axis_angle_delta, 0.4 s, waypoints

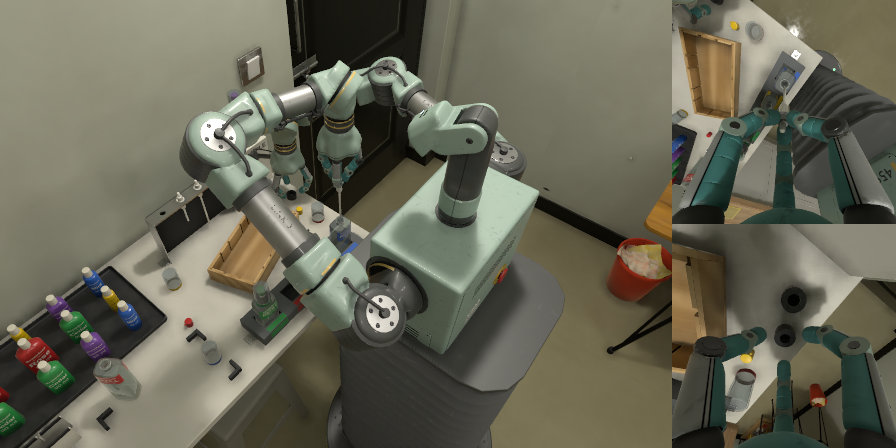R 565 -121 940, 0 0 -100, 3 -100 0, 47, tips 0 -31 147, 28 16 146, -27 16 147. L 329 -56 1176, 1 1 -100, -47 -88 -1, 7, tips 0 11 146, 12 -6 146, -9 -5 146. Base. Camera -178 548 1958, 42 -49 -77, -77 -64 -2

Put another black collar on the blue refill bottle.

right position: 0.1 -0.1 -2.3; rotation: 0.06 0.08 1.00 0.5; gripper: 3.2; thumb: 0.0 0.8 0.0; index: -0.6 -0.3 0.0; middle: 0.7 -0.4 0.0
left position: 0.0 -0.2 -1.5; rotation: 0.82 -0.57 -0.01 1.1; gripper: 0.0; thumb: 0.0 -1.2 -0.6; index: -1.6 0.9 -1.0; middle: 1.5 0.9 -1.0
base: 0.0 0.0 0.0
